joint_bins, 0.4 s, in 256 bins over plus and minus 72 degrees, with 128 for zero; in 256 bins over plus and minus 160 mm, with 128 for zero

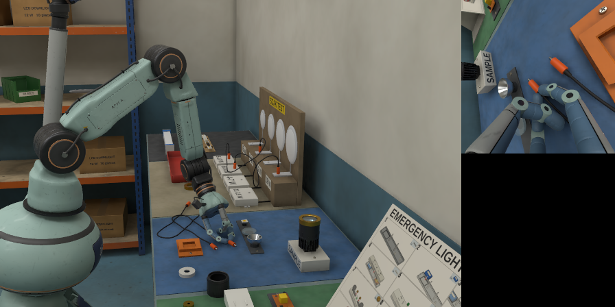R joints -19 41 120 -88 47 -13, 431 -24 16, 31 -63 -71, -31 64 -71, 16, tips 0 28 103, 8 4 146, -9 4 146. Torso joints 251. Base. Camera 180 -1383 673, 18 95 -27, 98 -19 0

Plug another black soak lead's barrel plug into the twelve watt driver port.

127 126 129 130 128 126 1 128 128 128 128 128 128 127 128 128 128 128 128 128
